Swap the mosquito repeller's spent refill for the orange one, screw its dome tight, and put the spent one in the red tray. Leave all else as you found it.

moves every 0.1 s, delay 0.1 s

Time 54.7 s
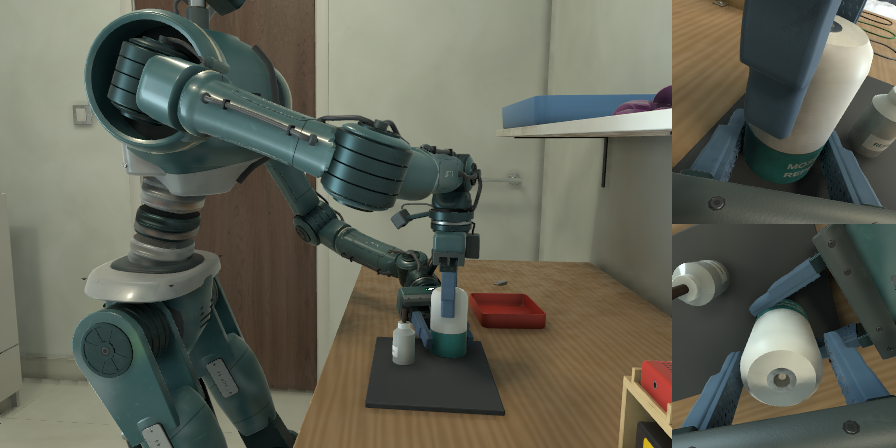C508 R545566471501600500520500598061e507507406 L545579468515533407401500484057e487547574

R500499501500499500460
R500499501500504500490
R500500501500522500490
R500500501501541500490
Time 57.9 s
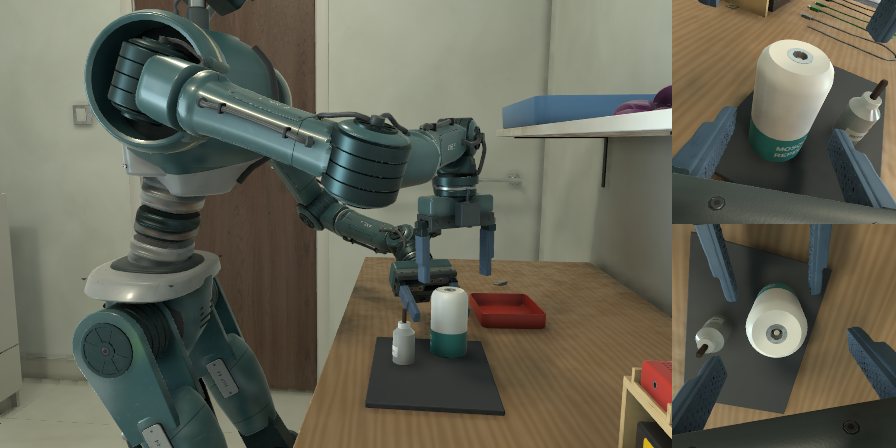C508 R548551468506600501594495533100e506505403 L542569478520542411402500478070e489539589

R517496481501500492500 L482491500512492504500
R518496480501500491500 L482491499512491504500
R524495474501500487500 L474490493517488506500
R531495466501500484500 L467489484522484509500e503522456
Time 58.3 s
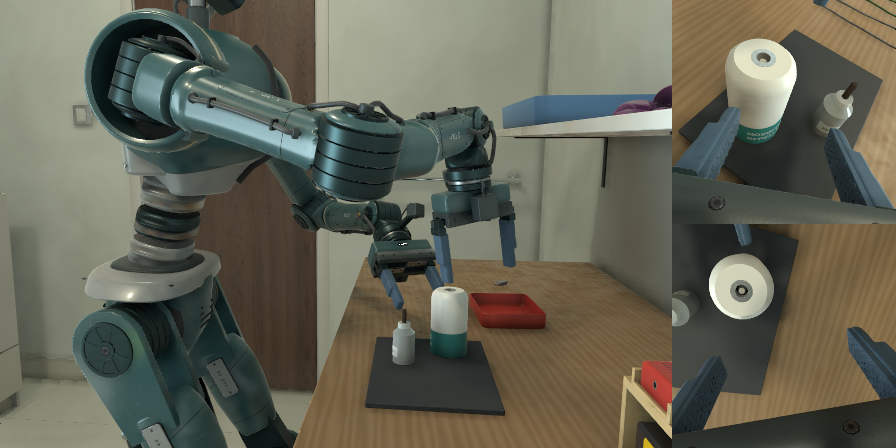C508 R555549460518598502593482533100e504503398 L534566478526558423405500468070e485541588

R529496467501500485500 L476487473524482511500e521518432
R523497475501500488500 L489486464523482512500e538505416
R513499486 L498489466519485512500e544488426
R504500495500500498500 L504493474515489510500e539478448
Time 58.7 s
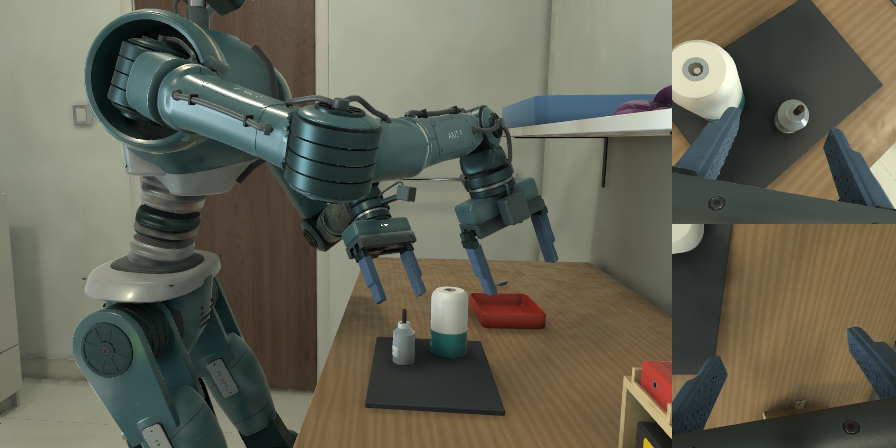C508 R567547446537593503587464533100e497503388 L525560463530586458419499442070e498545553

L504497487508494506500e523483473
L501499496
hold
L500500500500500500500
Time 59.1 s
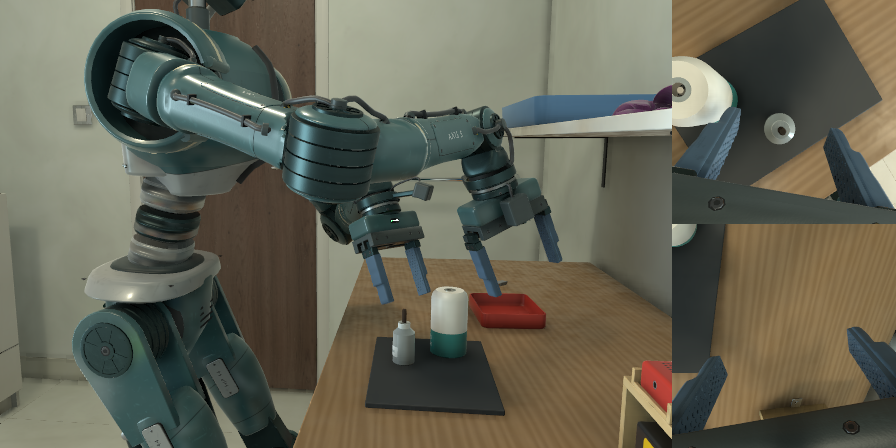C508 R567547447538592503587463533100e497503388 L526559460527590466422500437070e504541546

L500500500
hold
L500501500500500500478
L499509500e502499506
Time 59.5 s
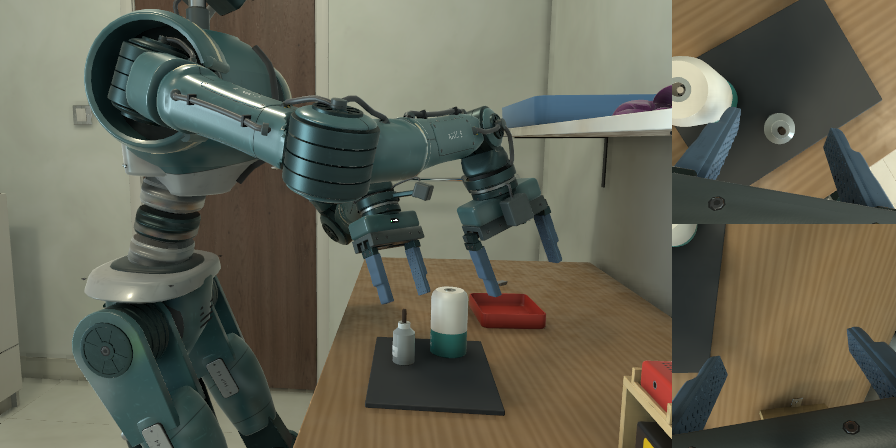C508 R567547447538592503587463533100e497503388 L526559460527590466422500437068e504541546

L499520501e503498512
L499528502e498501513
L500531501499501501500
L500525500
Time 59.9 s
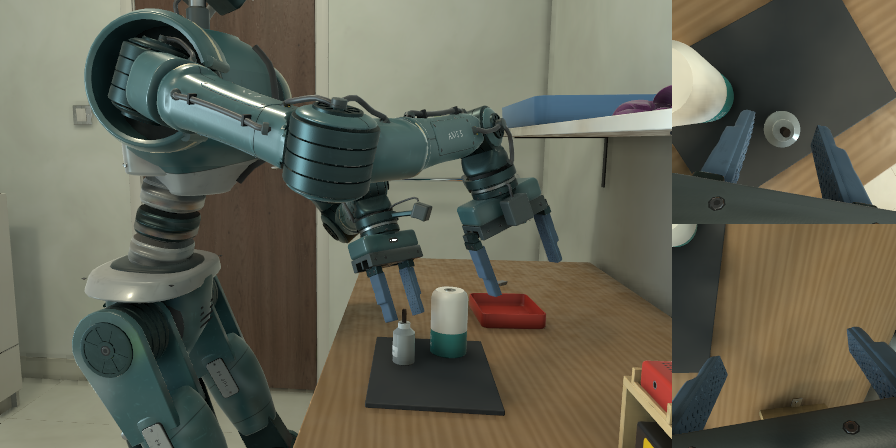C508 R567547447538592503587463533100e497503388 L526570460526590466422499437048e503542551

L501516499
L501507499
hold
L499500500
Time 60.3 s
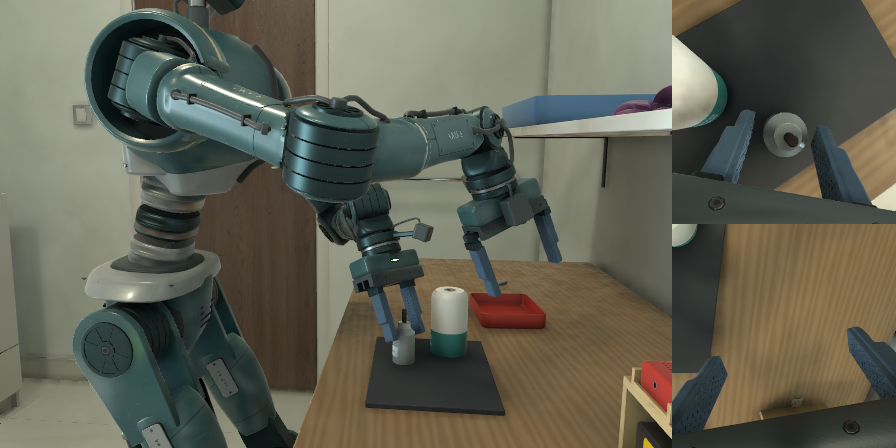C508 R567547447538592503587463533100e497503388 L526574460526590465422499438048e502543551

L499500500500500500482
hold
hold
hold
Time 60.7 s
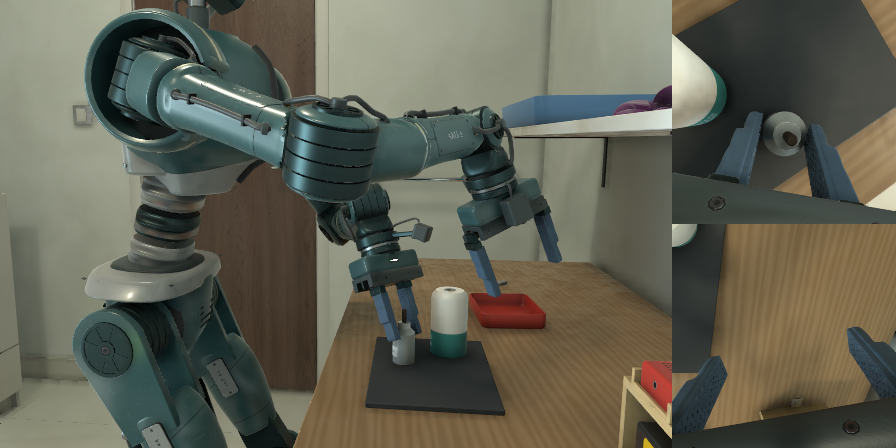C508 R567547447538592503587463533100e497503388 L526574460526590465422499438033e502543551

hold
hold
L500494500
L501483500
L501474499
